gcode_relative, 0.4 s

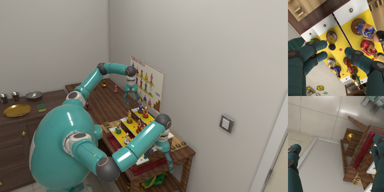R 402 -418 1138, 1 0 -100, -53 85 -1, 126, tips 0 -75 145, 12 75 146, -12 74 146. L 425 179 1145, 4 -1 -100, 94 -35 5, 31, tips 0 25 145, 12 -24 147, -12 -23 146. Base. Camera 44 -1161 1907, 30 84 -45, 95 -31 5

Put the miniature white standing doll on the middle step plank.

T2 G91 G1 X-3.2 Y82.2 Z2.5 A0.4 B0.9 C-26.7 S31.3
